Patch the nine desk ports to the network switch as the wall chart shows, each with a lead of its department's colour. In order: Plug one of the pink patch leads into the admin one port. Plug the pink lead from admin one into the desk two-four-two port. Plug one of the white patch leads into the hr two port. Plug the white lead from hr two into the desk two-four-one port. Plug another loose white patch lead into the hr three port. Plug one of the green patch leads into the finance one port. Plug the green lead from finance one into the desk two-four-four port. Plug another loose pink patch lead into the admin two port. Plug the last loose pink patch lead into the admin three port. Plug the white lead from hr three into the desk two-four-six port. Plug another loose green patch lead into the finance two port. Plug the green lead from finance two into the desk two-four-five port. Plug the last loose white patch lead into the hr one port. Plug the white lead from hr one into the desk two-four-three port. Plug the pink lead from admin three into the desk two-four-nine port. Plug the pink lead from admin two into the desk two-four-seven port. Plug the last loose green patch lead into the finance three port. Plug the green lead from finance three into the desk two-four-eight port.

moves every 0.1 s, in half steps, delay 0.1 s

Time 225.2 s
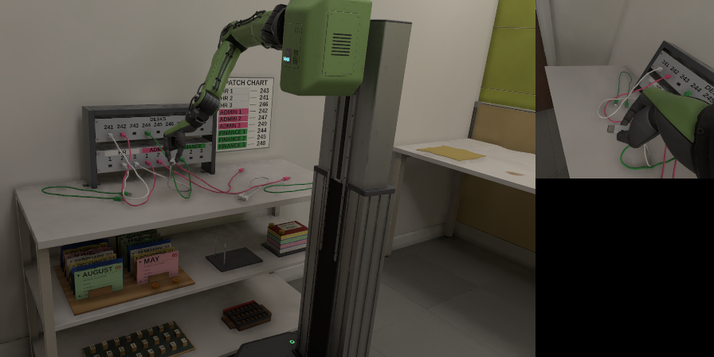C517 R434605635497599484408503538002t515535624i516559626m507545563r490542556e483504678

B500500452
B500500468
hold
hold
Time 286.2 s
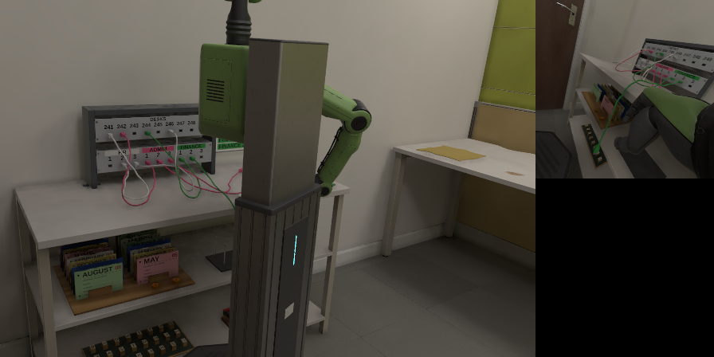C517 R518658636461590483409465524017t515524624i515570625m506543574r490541566e579558622

hold
R500510502496510500500
R498520502492520502500
R496530502488528504500
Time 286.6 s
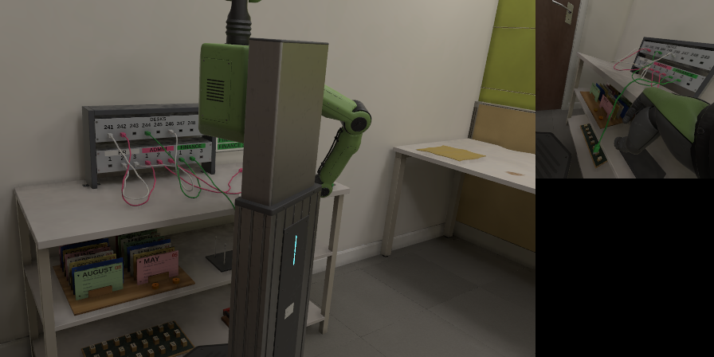C517 R518660636460590483411465528017t515524624i515570625m506543574r490541566e579559621

R496540500484534504500
R492548500480540504500
R490554500478542506500
R490558500476542506500
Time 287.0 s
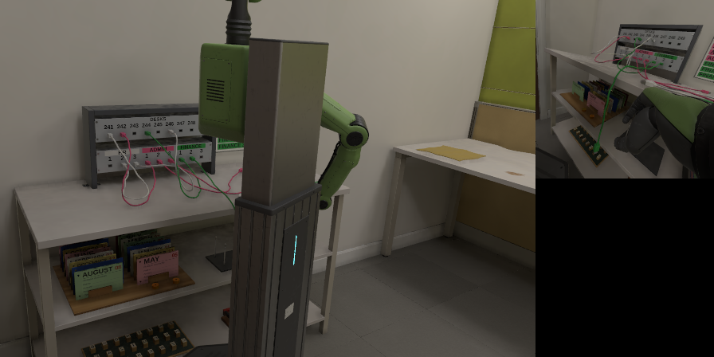C517 R517668636452586484423467555017t515524624i515570625m506543574r490541566e577568611

R490560498474542506500
R490562498472542506500
R488564498470540506500
R486566498470540506500
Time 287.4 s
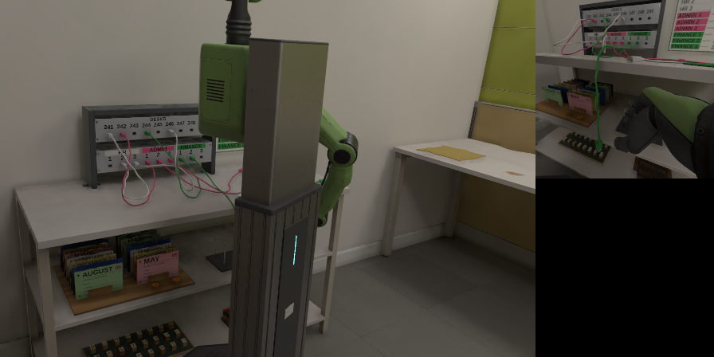C517 R514680636442580483445477580017t515524624i515570625m506543574r490541566e569581602

R486566496470538506500
R486564494470536506500
R484562494472534504500
R476556494476528502500
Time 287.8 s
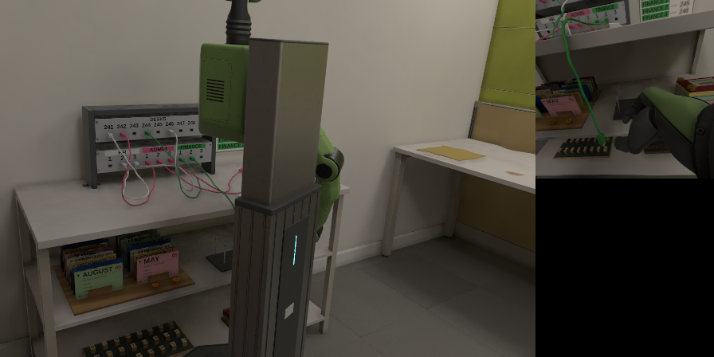C517 R510695635433572484473497596017t515524624i515570625m506543574r490541566e555595597

R470548494482522502500
R470536494488514500500
R472524494494508500500
R484512496
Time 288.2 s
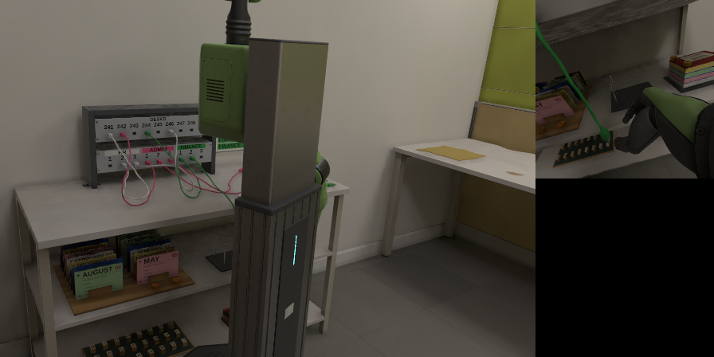C517 R505702634430570485485506599017t515524624i515570625m506543574r490541566e547600597

R494504498
hold
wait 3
R502500502
hold
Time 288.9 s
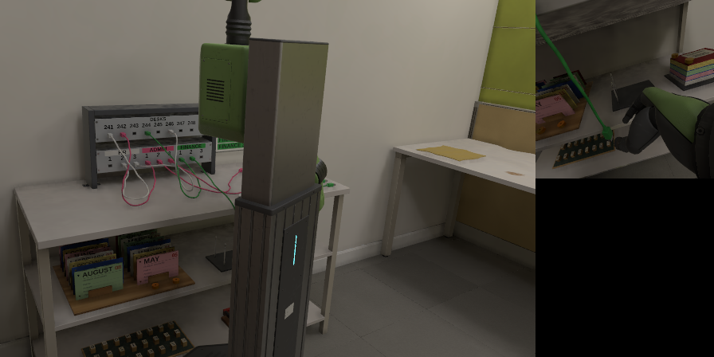C517 R503703633430570485485506599017t515524624i515570625m506543574r490541566e544602597

hold
hold
R490508498500500498500t500498500i500502500
R482514494500500496500
R474516492500500494500i500501500
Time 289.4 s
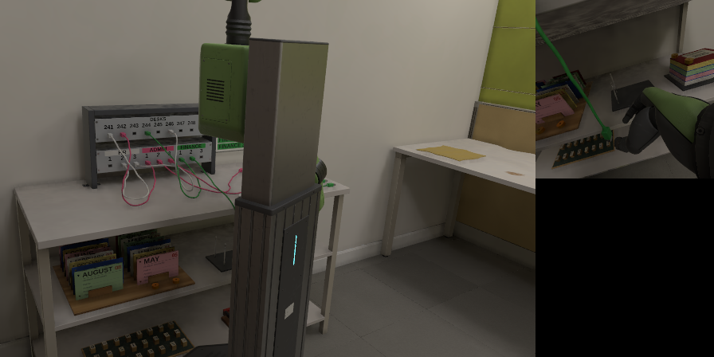C517 R503704634430570485485506599018t515524624i515570625m506543574r490541566e544602597

R472514492
R472510494500500498500
R478508496
R484504498
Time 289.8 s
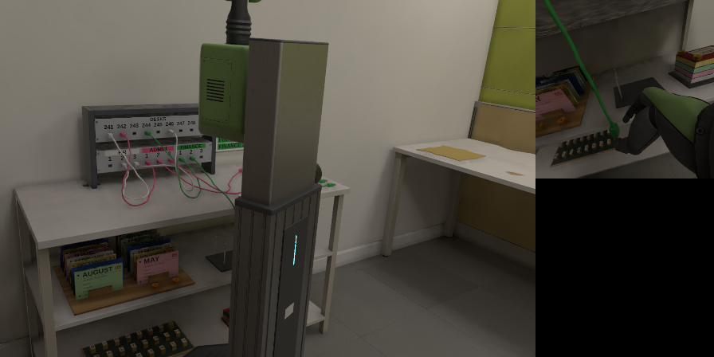C517 R498707632432572485485507599020t515522624i515571625m506543574r490541566e540604596

R488502498
R492502498
hold
hold
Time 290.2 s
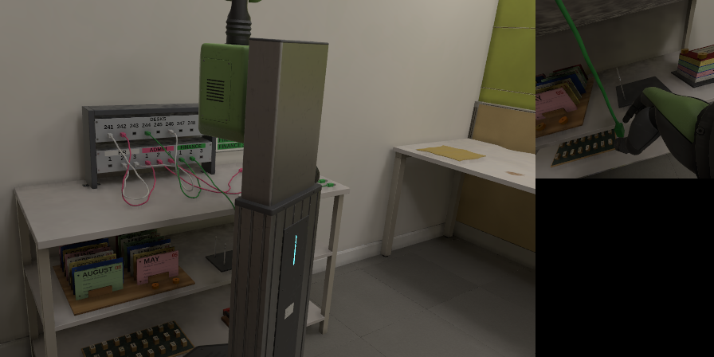C517 R495708632433572485485507599020t515522624i515571625m506543574r490541566e538605596

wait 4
Rt500505500i500496500
hold
Rt500505500i500496500
Rt500504500i500496500
Rt500504500i500496500
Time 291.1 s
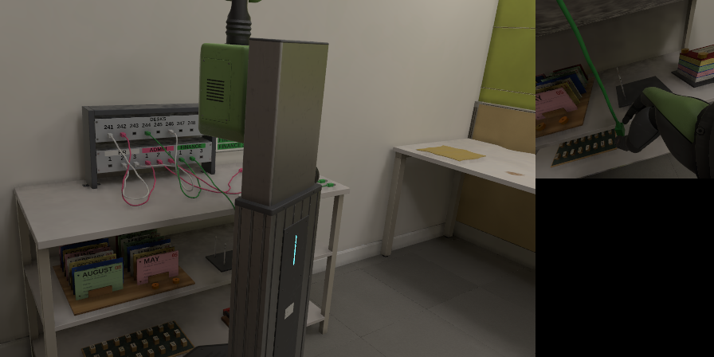C517 R495708632433572485486507599013t515528624i515567625m506543574r490541566e538605596

Rt500504500i500496500
Rt500504500i500496500
Rt500504500i500496500
Rt499504500i500495500
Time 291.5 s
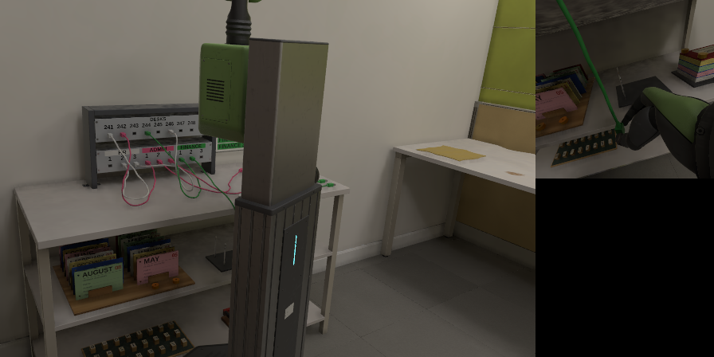C517 R495708632433572485485507599006t515532624i515563625m506543574r490541566e538605596

Rt499500500i500499500
Rt501513495i502487495m500500499r500500499
Rt504526489i505475489m500500497r500500497
Rt505535483i507468483
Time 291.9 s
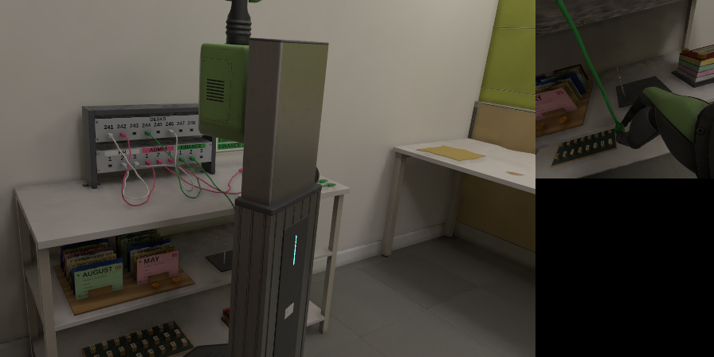C517 R495708632433572485485507599003t515534624i516561625m506543574r490541566e538605596

Rm500500497r500500497
Ri506468483m500500497r500500497
Rm500500497
R502494500m500500497r500500497
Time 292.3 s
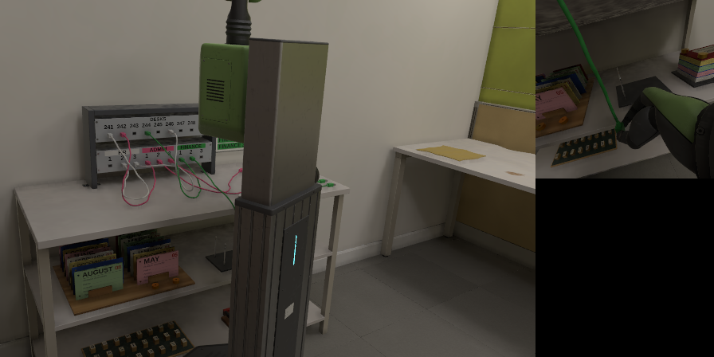C517 R495708632433572485485507599001t515536624i516560625m506544570r490541562e538605596

R504484498498500500500
R508474496498498500500i505467483m500500497r500501497
R510464494498496500500
R510462494m500500497r500501498
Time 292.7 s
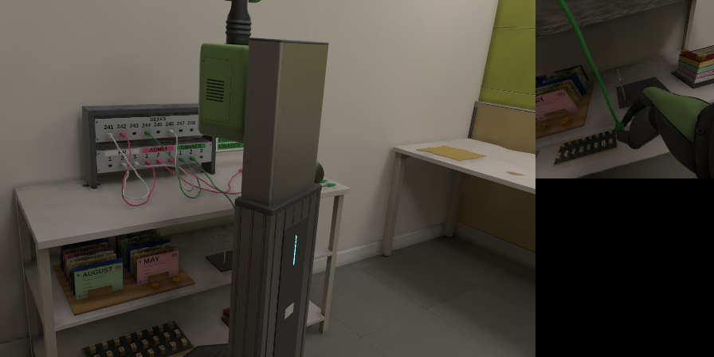C517 R496705631433572484485508599001t515536624i517560625m506544567r490541558e543602594

R508466494498498502500
R504478494
R502490496m500501498r500501499
R500496500500500500500
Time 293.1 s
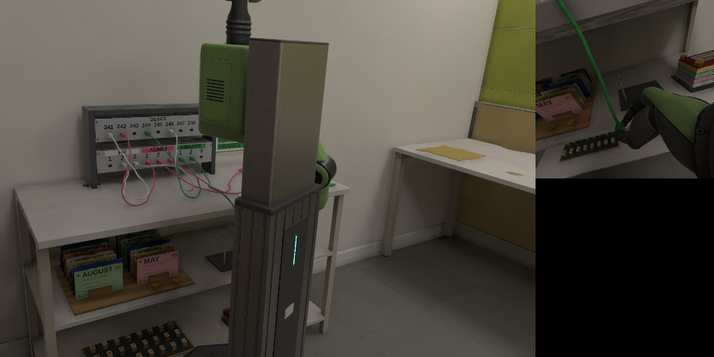C517 R497698630433572482483509598001t515536624i517560625m506544564r490542557e551597591

hold
hold
hold
R500498500
R500488500e498488500
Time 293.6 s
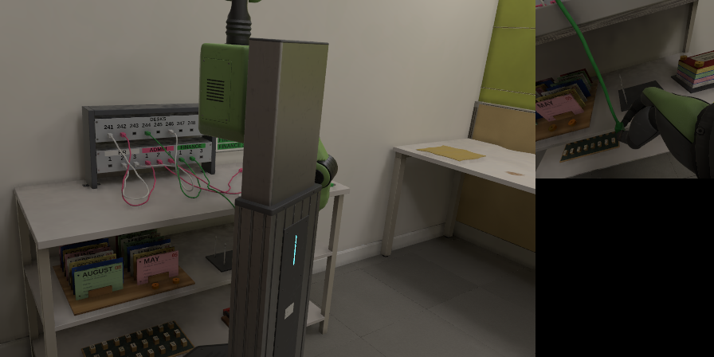C517 R497698630433571481483509598002t515536624i517560625m506545562r490543556e552597591

R500474500e498474500
R500462498e498462500
R500452498e504454498
R500442498e512446498
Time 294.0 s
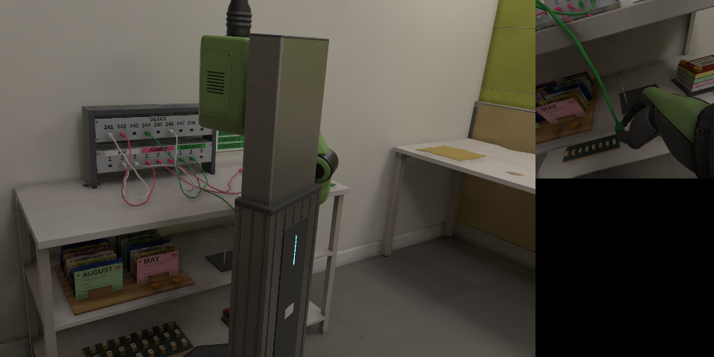C517 R497690630433571481483509598002t515536624i517560625m506545562r490543556e552590591

R500444500e510448498
R500450500e504452500
R500454500e500454500
R500452500t506533484i506468483e502454500
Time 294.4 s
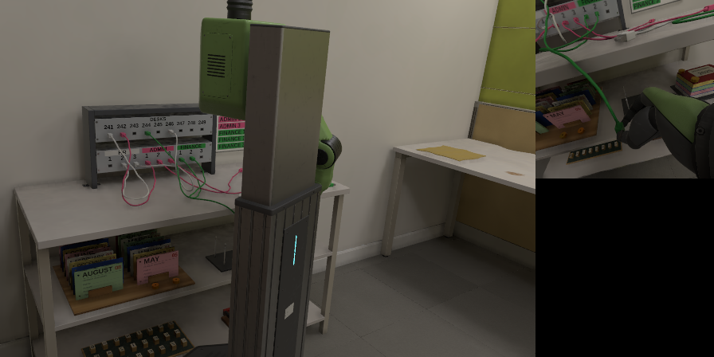C517 R497679630433571481483510598002t515536624i517560625m506545562r490543556e553579591

R498450500e502452500
R500452500e502454500
R500454500e500454500
R500454500e500454500
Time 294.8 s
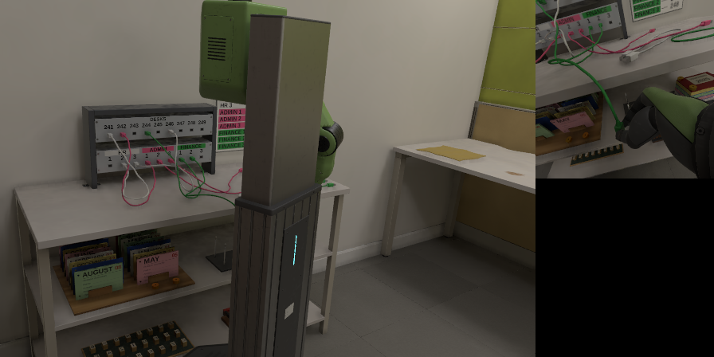C517 R497670630433571481482510598002t518536624i516560625m506545562r490543556e553571591

R500452500e500454500
R500456498e498456500
R500466500e488464502
R498480500t502532484e488478502
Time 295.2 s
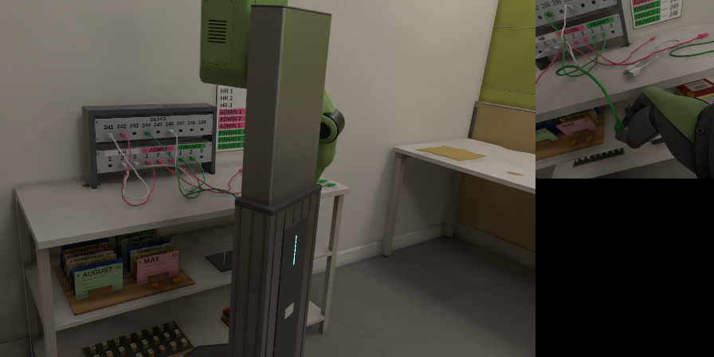C517 R497661630433571481483509598002t518536624i516560625m506545562r490543556e553561591

hold
hold
R510492490508492498500
R520480480516482494500
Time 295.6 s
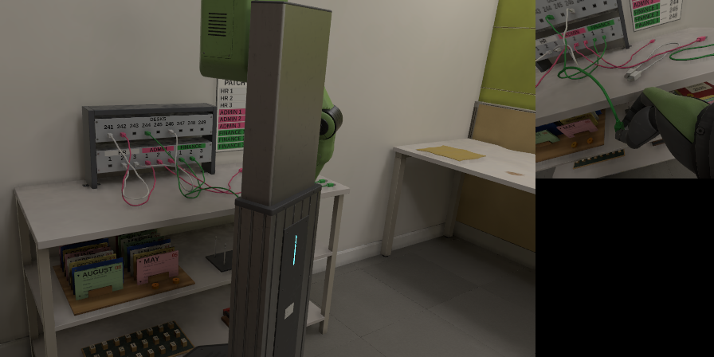C517 R497659630433572482482509598002t518536624i516560625m506545562r490543556e551559591

R526470474522474490500
R528464472528470490500
R532458472534464490500t501532484
R532452476536462490500
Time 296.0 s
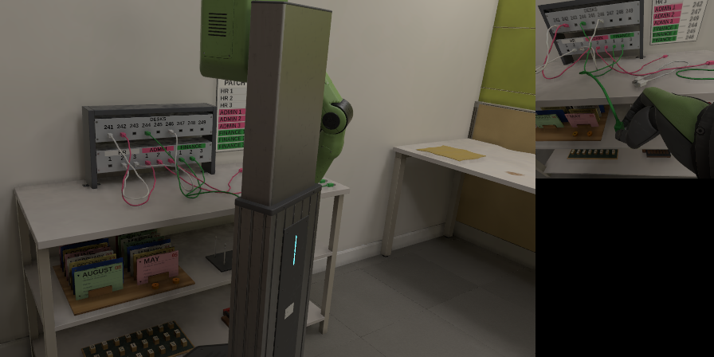C517 R504652624443581483460491591002t518536624i516560625m506545562r490543556e560551588

R526448482538460490500
R522448488540460492500
R516448494540460494500
R512448498540460494500
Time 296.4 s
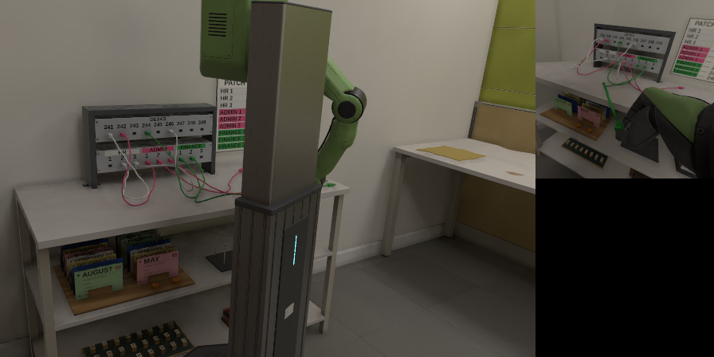C517 R509643621452587491438473573002t518536624i516560625m506545562r490543556e567544588

R508446504540460494500
R502448508540462496500
R496448512540462498500t501532484i507467482
R492448514540460500500
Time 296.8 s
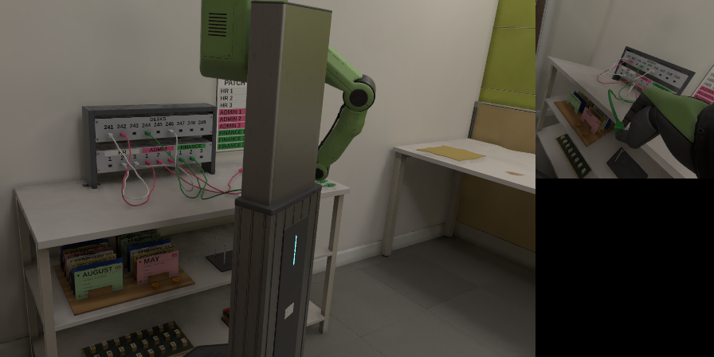C517 R510631623457590506418458538002t517536624i516560625m506545562r490543556e576534594

R486448518542460502500
R482450520542462502500
R476448522540462504500
R472450522540462506500
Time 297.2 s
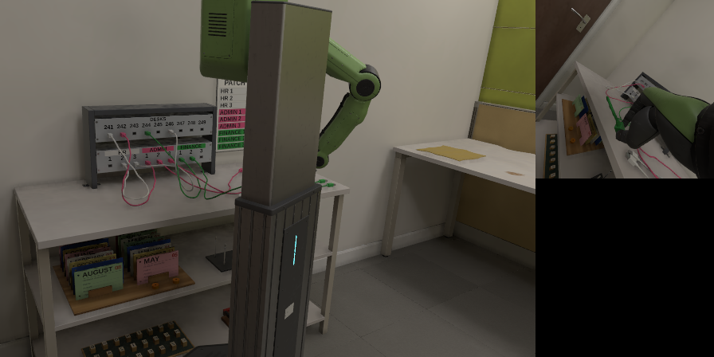C517 R507622627454587519412452504002t517536624i516560625m506545562r490543556e579529600

R466450524540460506500
R464450526540460508500
R460450526540460510500
R456452526540462512500t500532484
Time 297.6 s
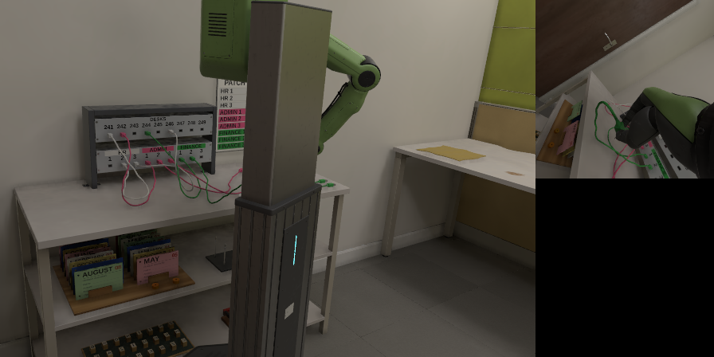C517 R498609633441576529421454460002t517536624i516560625m506545562r490543556e580522617

R458456522534466510500
R462462518528472510500
R470470514522478508500
R476478510518484506500
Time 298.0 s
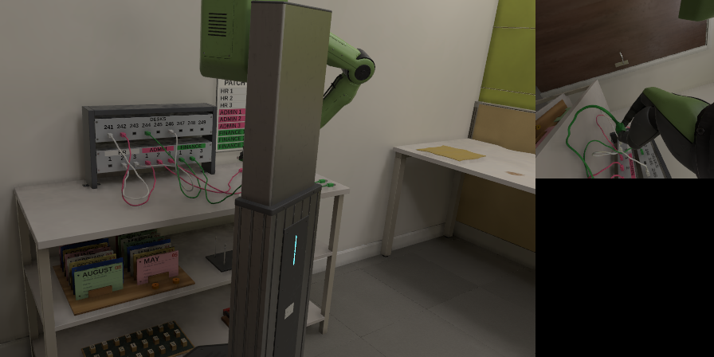C517 R491602637431566530434460437001t512536623i516560625m506545562r490543556e578519627

R488488506510490504500t507532485
hold
Rt510531485
hold
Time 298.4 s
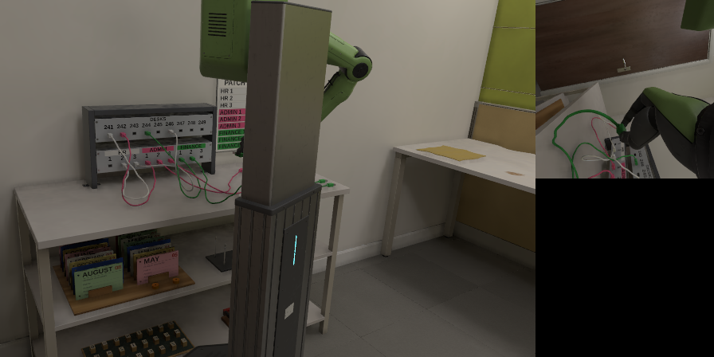C517 R488599639428562530439462431001t510536623i516560625m506545562r490543556e576517631

hold
hold
Rt510532484
R498500500
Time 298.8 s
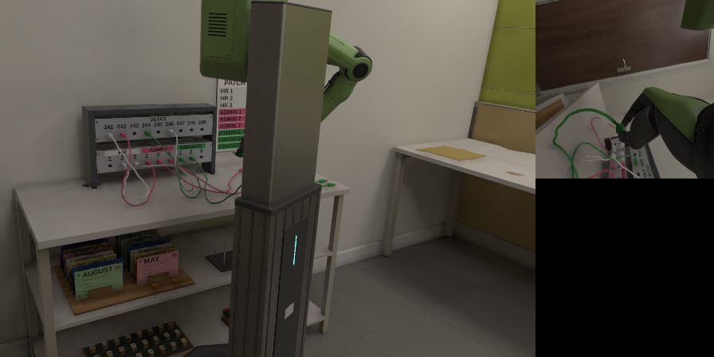C517 R489599639428562530438462431001t511536623i516560625m506545562r490543556e576517631

hold
hold
hold
hold
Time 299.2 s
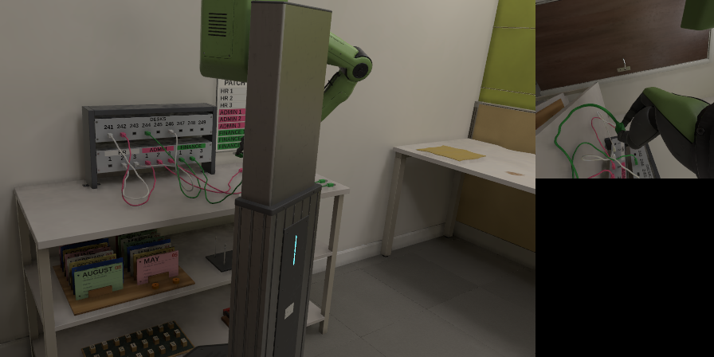C517 R488599639428562530438462431002t514536624i516560625m506545562r490543556e576517631

hold
hold
B500500502
B500500512
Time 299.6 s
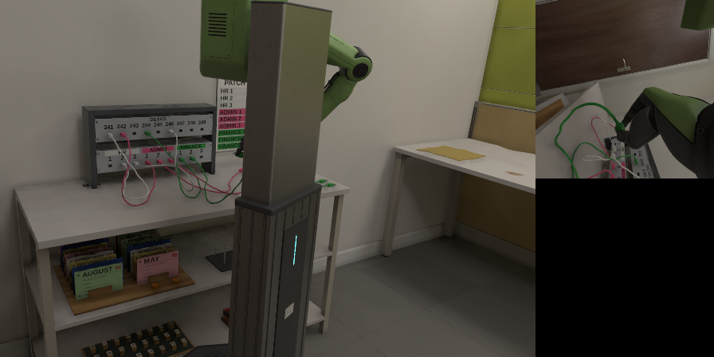C517 R488599639428562530438462431002t515536624i516560625m506545562r490543556e576517631

B500500528
B500500544
R496500500 B500500557
B500500566
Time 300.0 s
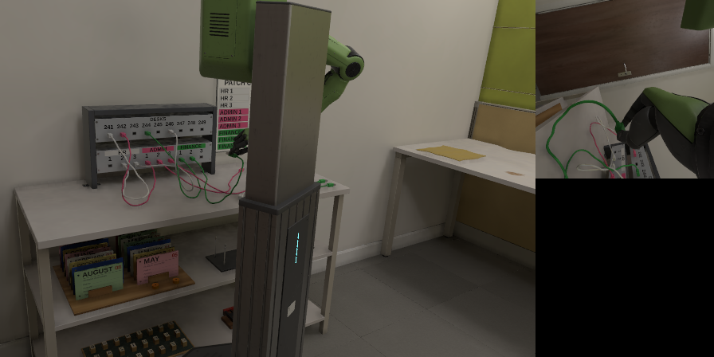C517 R481599638425562524445462426002t515536624i516560625m506545562r490543556e571517637

B500500572
B500500572
B500500569
B500500561
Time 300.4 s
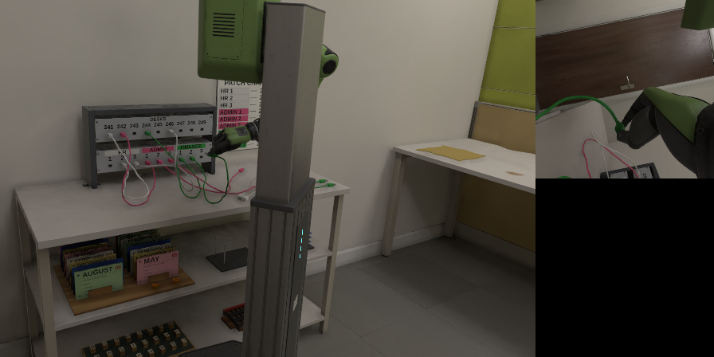C517 R461599632422562506464462415002t515536624i516560625m506545562r490543556e547517653

Rt507532484i507468483 B500500551
R501500498 B500500537
B500500521
R503500499500500500500
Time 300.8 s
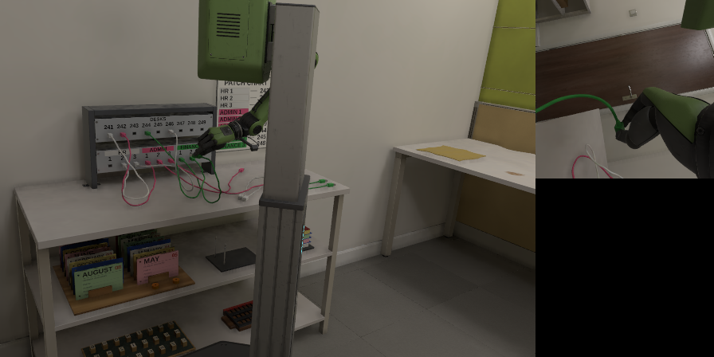C517 R452599627422563497473462411002t518536624i516560625m506545562r490543556e536517658

hold
hold
Rt501532484
hold
